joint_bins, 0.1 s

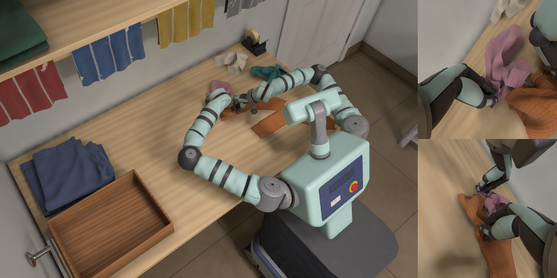R joints 112 47 -65 110 91 -99 99, 587 7 815, 2 1 -100, 94 33 2, 0, tips 19 44 101, 20 55 108, 4 32 99. L joints 112 60 -70 100 90 -85 82, 671 99 813, 2 0 -100, -98 21 -2, 1, tips 11 -26 105, 18 -39 104, 3 -40 105. Torso joints 42. Base. Camera -118 731 2052, 44 -35 -83, -60 -80 2

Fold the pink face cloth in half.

128 128 128 128 128 128 128 0 128 128 128 128 128 128 128 128 128 128 128 128 128 128 128 128 0 129 121 122 127 133 124 128 130 126 128 128 128 128
